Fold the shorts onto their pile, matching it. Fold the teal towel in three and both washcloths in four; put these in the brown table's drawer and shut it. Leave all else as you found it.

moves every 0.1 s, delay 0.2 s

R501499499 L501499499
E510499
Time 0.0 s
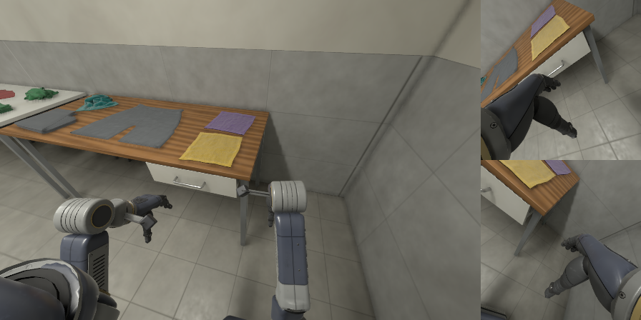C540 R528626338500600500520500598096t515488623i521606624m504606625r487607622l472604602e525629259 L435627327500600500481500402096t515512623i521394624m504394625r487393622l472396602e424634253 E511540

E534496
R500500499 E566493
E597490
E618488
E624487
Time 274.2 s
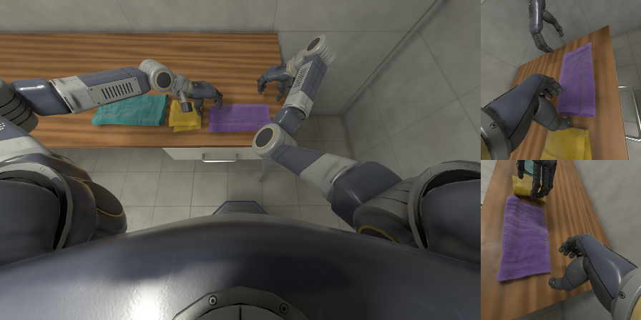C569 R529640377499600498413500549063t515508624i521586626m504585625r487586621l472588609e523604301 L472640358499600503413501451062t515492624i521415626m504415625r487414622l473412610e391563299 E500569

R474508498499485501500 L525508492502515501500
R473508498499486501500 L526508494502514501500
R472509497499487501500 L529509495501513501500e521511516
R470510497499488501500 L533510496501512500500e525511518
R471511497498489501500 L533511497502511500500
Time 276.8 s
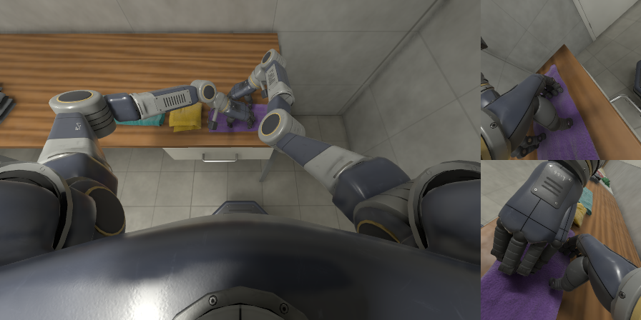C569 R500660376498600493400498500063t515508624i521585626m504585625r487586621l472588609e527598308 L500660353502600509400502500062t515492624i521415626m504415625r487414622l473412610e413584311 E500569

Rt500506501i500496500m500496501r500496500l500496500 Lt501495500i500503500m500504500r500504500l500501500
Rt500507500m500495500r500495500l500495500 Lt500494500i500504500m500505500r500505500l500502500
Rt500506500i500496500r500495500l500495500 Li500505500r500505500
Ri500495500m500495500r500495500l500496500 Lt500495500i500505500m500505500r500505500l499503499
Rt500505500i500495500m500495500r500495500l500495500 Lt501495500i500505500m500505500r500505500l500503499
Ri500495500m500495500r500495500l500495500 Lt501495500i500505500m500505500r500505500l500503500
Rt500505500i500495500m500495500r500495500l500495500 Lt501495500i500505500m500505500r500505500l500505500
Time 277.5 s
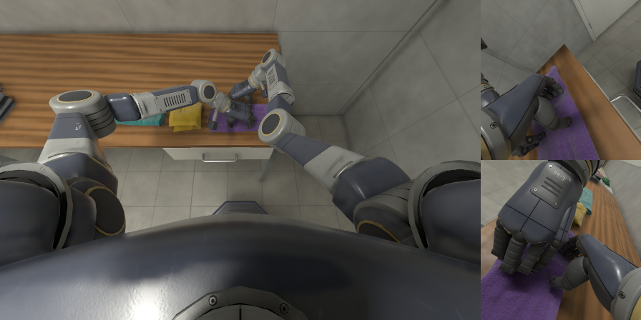C569 R500660376498600493400498500054t515511624i521581626m504580625r488580622l472581609e527598308 L501660353502600509400502500054t514489624i521419625m504420625r487421622l473416609e413584311 E500569

Rt500505500i500495500m500495500r500495500l500495500 Lt501495500i500505500m500505500r500505500l500506500
Rt500505500i500494500m500495500r500495500l500495500 Lt500495500i500505500m500505500r500505500l500504500
Rt500505500i500494500m500495500r500495500l500495500 Li500505500m500505500r500505500l500505500
Rt500505500i500494500m500495500r500495500l500495500 Lt500495500i500505500m500505500r500505500l500505500
Rt500506500i500494500m500495500r500495500l500495500 Li500506500m500505500r500505500
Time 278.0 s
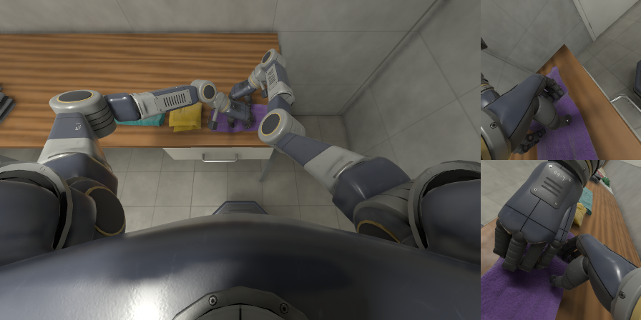C569 R500660376498600493400498500044t515514624i521574626m504573625r488572622l472573609e527598308 L501660353502600509400502500044t514485624i521425626m504427625r487428622l473422609e413584311 E500569

Ri500494500m500495500r500495500l500495500 Lt501495500i500506500m500505500r500505500l500505500
Rt500506500i500493500m500495500r500495500l500495500 L499503499t501495500i500506500m500505500r500505500l500505500
Rt500506500i500493500m500495500r500495500l500495500 Lt501495500i500506500m500505500r500505500l500505500
Rt500506500i500493500m500495500r500495500l500495500 Lt501495500i500506500m500505500r500505500l500505500
Rt500507500i500493499m500495500r500495500l500495500 Lt501495500i500507500m500505500r500505500l500505500
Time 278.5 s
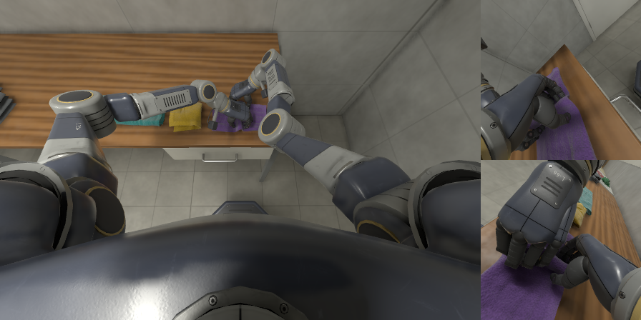C569 R500660376498600493400498500033t515518625i521566626m504565625r488564622l472566609e527598308 L501660353502600509400502500033t514481624i521432626m504433625r487436622l472430609e413584311 E500569

Rt500507500i500492499m500495500r500495500l500495500 Lt500494500i500507500m500506500r500505500l500505500
Rt500507500i500493499m500495500r500495500l500494500 Lt500494500i500507500m500506500r500505500l500505500
Rt500508500i500494500m500495500r500495500l500494500 Lt500494500i500508499m500506500r500505500l500505500
Rt500508499i500494500m500495500r500495500l501494500 Lt501494500i500508499m500506500r500505500l500505500
Ri500494499m500495500r500495500l501494500 Lt501493500i500508499m500506499r500506500l500505500
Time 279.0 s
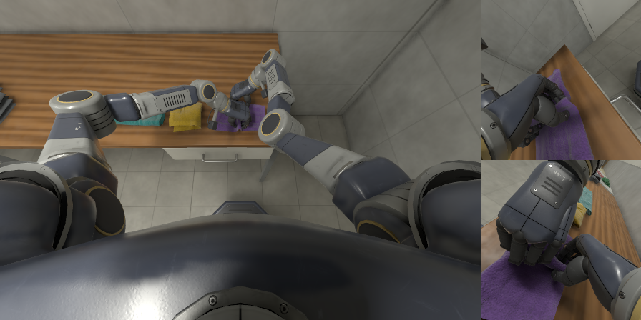C569 R500660376498600493400498500019t515524625i521557626m504558625r488557622l472558609e527598308 L501660353502600509400502500020t514475625i521440626m504441626r487443622l472438609e413584311 E500569

Rt499503499i500492499m500495500r500495500l501494500 Lt501493500i500506500m500506500r500506500l500505500
Ri499492498m500495499r500495500 Lt501497499i500507499m500507499r500506499l500505500
Ri499497499m500494499r500496500 Li500507498m500507499r500505499l500505500
Rm500494499r500497500 Lt501493499i500504499m501503499l501506500
Rt501516497i499491497m500497499 Lt502481496i500508497m501504498
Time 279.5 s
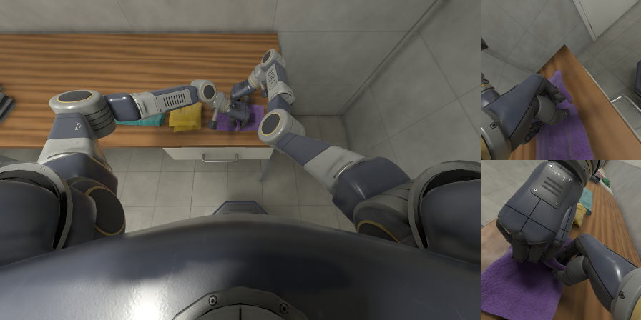C569 R500660376498600493400498500011t515526625i522552626m504552626r487549622l473549609e527598308 L501660353502600509400502500011t514473625i521448626m503447627r487450622l472446609e413584311 E500569

Rt502527492i498484494m500495497 Lt503469490i499514494m501507496
Rt504537486i498479491m500492495 Lt504461484i498519491m501510494
Rt503535485i498479490m501491495 Ll500501500
Rt504535485i500479490
Rm502491495 Li497519491m500511494
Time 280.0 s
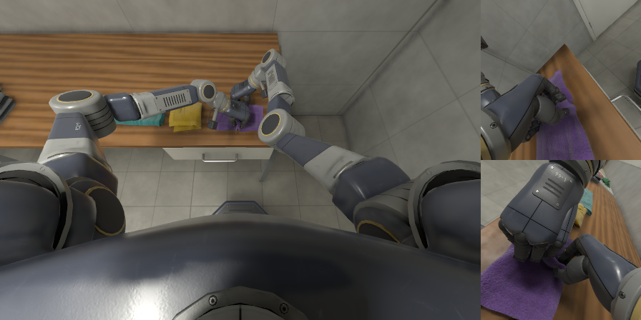C569 R500660375498600493400498500005t515531624i519551626m503549625r487547622l473549609e527598308 L500660354502600509400502500006t515470625i522450626m504448626r487451622l473450609e413584311 E500569

Rm500490495
Lt504464485
Li497520491
Ri497478490 Lm502511495
Rt503535485m501490495 Lt504463484
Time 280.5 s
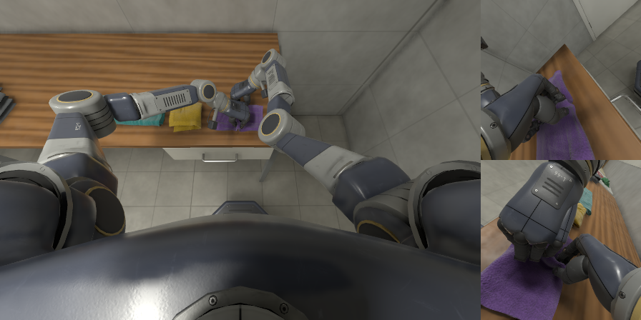C569 R500660375498600493400498500004t516531624i522551626m504549625r487547622l473549609e527598308 L500660354502600509400502500005t515469625i522450626m503448626r487451622l472451610e413584311 E500569

Lm502512495
Li497520490m502512494
Rm502490495
Lt505462484
hold
Rt503536485
hold
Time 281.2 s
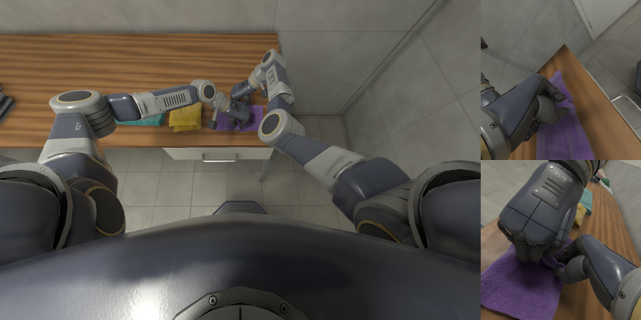C569 R500660375498600493400498500003t516532625i521551626m502547625r487547622l473549609e527598308 L500660354502600509400502500005t515469625i522450626m502449626r487451622l472451610e413584311 E500569

hold
hold
R501503499
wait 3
R501497499 L500497498
R501489499 L500490498
R501481499500500501500 L500481498
R501474498 L500474497499500501500
R501471498 L500472497e498481506
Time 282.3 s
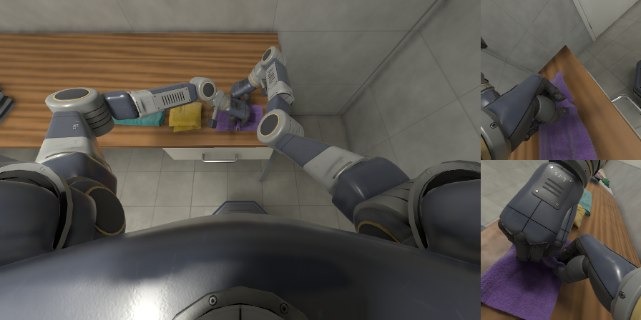C569 R500657375498600493400498500002t516532625i521552626m502547625r487547622l473549609e526598307 L500657353502600509400502500005t515469625i522449626m502449626r487451622l472451610e412583311 E500569

R501471499500500501500e493491503 L501473498500500501500e498480505
R502471500 L500473499e498482504
R501471499500500501500 L500473499500500501500
R500472498500500502500 L500473497500500502500
R500472498 L500473496500500502500
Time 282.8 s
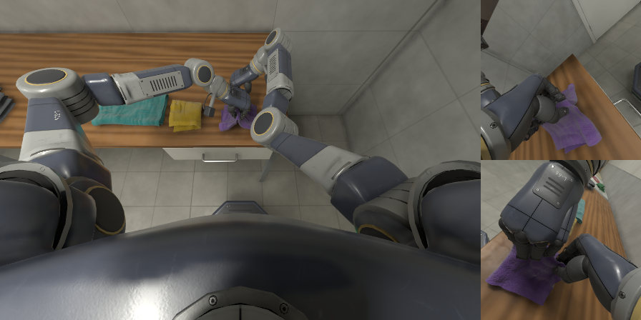C569 R500642375496600493400496500002t516533625i521552626m502547625r487547622l473549609e522595307 L500642353500600509400500500005t515469625i522449626m502449626r487451622l472451610e410573313 E500569

R500474497500500501500 L499476497
R500477497501500501500 L499480497500500501500
R500482498 L499484497500500502500e499486501
R500487499500500501500 L499488497
R501492499 L500494498
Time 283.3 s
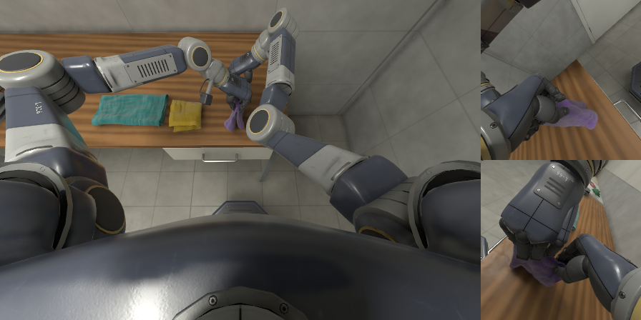C569 R500629374494600493400494500002t516533625i521552626m502547625r487547622l473549609e519593307 L500629352498600509400497501005t515469625i522449626m502449626r487451622l472451610e408565314 E500569

hold
hold
hold
hold
hold
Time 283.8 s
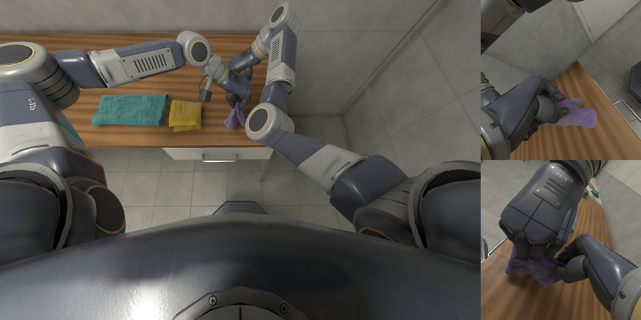C569 R499627373493599493400493500002t516533625i521552626m502547625r487547622l473549609e519592307 L499627352497600509400496501005t515469625i522449626m502449626r487451622l472451610e408562314 E500569

hold
hold
hold
hold
hold
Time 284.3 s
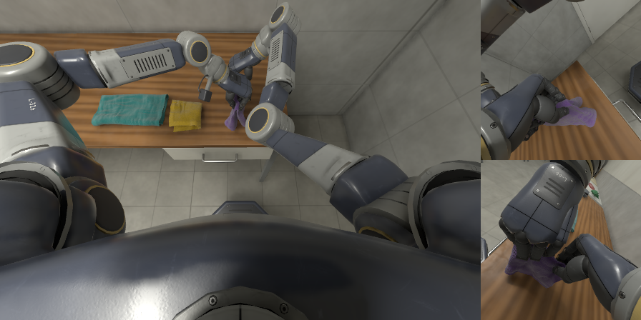C569 R499627373493599493400493500002t516533625i521552626m502547625r487547622l473549609e519592307 L499627352497600509400496501005t515469625i522449626m502449626r487451622l472451610e408562314 E500569

hold
hold
hold
hold
hold
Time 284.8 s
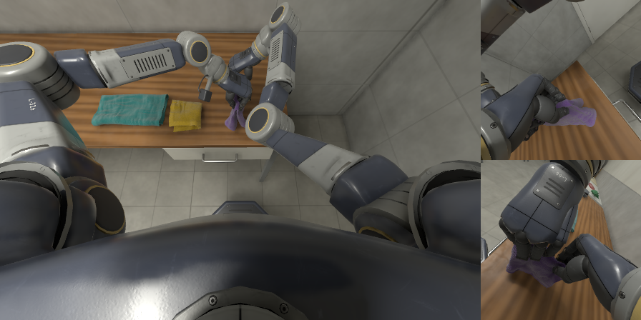C569 R499627373493599493400493500002t516533625i521552626m502547625r487547622l473549609e519592307 L499627352497600509400496501005t515469625i522449626m502449626r487451622l472451610e408562314 E500569

hold
hold
R496499499 L495500498
R490499498500500501500 L489500497500499501500
R484500496500500502500 L484501495500499502500
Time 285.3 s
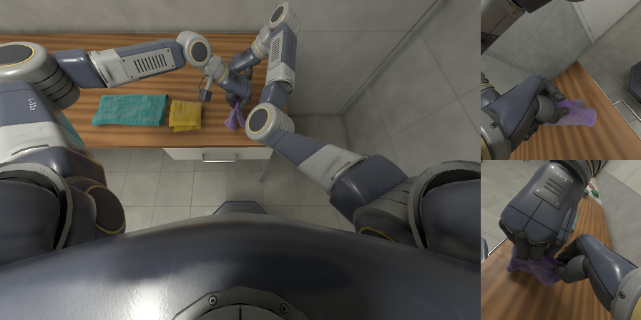C569 R499627373493599493400493500002t516533625i521552626m502547625r487547622l473549609e519592307 L499627352497600509400496501005t515469625i522449626m502449626r487451622l472451610e408562314 E500569

R480500495500500502500 L480501495500500503500
R479500496500500502500 L479501495e489497492
R479500496500500503500 L479501495500500502500
R480500496501500503500 L479501495500500503500
R480500495501500503500e491496496 L479500495500500503500
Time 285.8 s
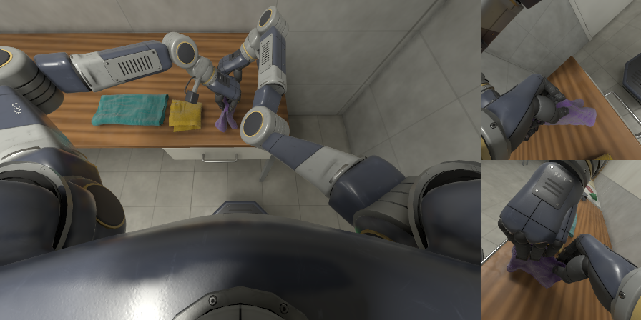C569 R489627372489599492401489500002t516533625i521552626m502547625r487547622l473549609e516592305 L489627350493599509400493500005t515469625i522449626m502449626r487452622l472451610e402560310 E500569

R482500496e493496497 L481500495500500503500
R484500496500500502500e496498499 L484501496
R488500497 L488501497500500502500
R492499498 L492500497
R497499499500500501500 L496499498
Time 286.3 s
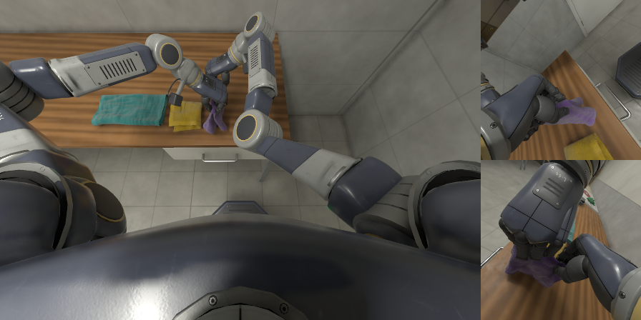C569 R478628370485599493401485500002t516533625i521553626m502548625r487547622l473549609e512591302 L478628348489599509401489501005t515469625i522449626m502449626r487452622l472451610e396559304 E500569

R500499499
hold
hold
hold
R505502499501500501500 L504502499500499501500
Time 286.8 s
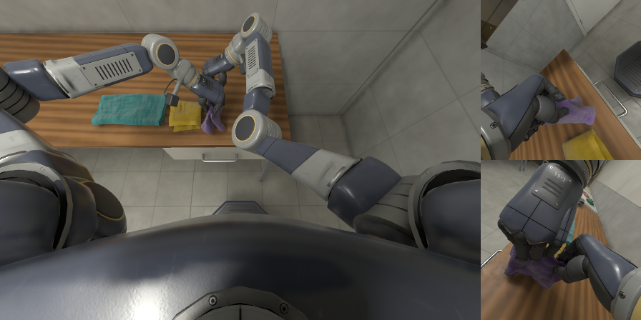C569 R476628370484598493401484500002t516533625i521553626m502548625r487547622l473549609e511591302 L476628348488599509401488501005t515469625i522449626m502449626r487452622l472451610e395559303 E500569

R510506499501500502500 L509506499500499502500
R514509499500500503500 L513509498500500503500
R516511499500500504500 L516511499500500504500e515496514
R517511499500500504500 L517512499500500504500
R518511499500500504500 L517511498500500504500
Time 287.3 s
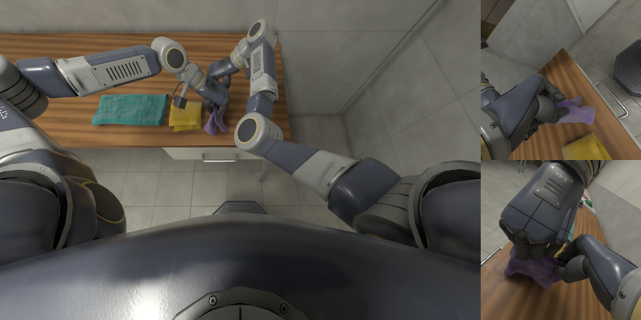C569 R480631370481598493402481500002t516533625i521553626m502548626r487547622l473549609e512593302 L480631348485599509401485500005t515469625i522450626m502449626r487452622l472451610e398559306 E500569

R517511499500500504500 L517511498500500504500
R517511499500500503500 L517512498500500504500
R518511499500500503500 L517511499501499504500
R518511499500499503500 L517510499501499503500
R518510499500499503500 L518510498500500503500
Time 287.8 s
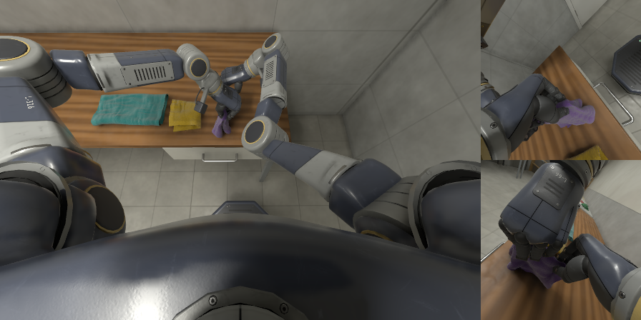C569 R489637370474596493403474500002t516534625i521553626m502548626r487547622l473549609e516597302 L489637348478597508402478501005t515469625i522450626m502450626r487452622l472451610e407559313 E500569

R517509499500500503500 L518511498500500503500e522503511
R517510499500500503500 L518511498500500503500e524502511
R517510499500500503500 L517511499500500503500e523502510
R518510499500500503500e511503506 L517511499500500503500e522504509
R518510500500500503500 L518510498501500503500e521505507
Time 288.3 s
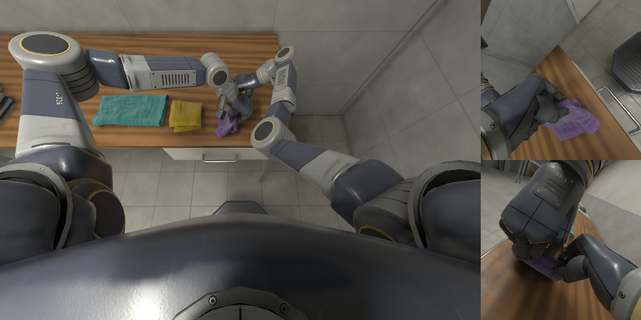C569 R498644370469595493405469500002t517534624i521553627m502548626r487547622l473549609e522600303 L498644348472596508404472501005t515469625i522450626m502450626r487452622l472451609e418561319 E500569

R517510499500500504500 L518510498501500503500
R517510499500500504500 L517511498500499504500
R517510499500500503500 L517511498500499504500
R517510499500500503500 L517511498500500503500t504462483
R517510499500500503500 L517510498500500503500
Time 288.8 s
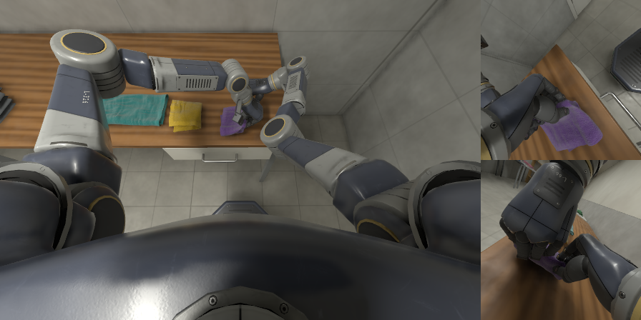C569 R507650370463593493407463500002t517534624i521554627m502548626r487547622l473549609e528602305 L507650348466594509406466500005t515469625i522450626m502450626r487452622l472451609e430563323 E500569

R517509499500500503500 L518510498500500503500
R517508499500500503500 L518509498500500504500e528504502
R518507499500500504500 L518508498501500504500
R517505499 L517506498501500503500
R514504499501499503500 L515505498500500503500
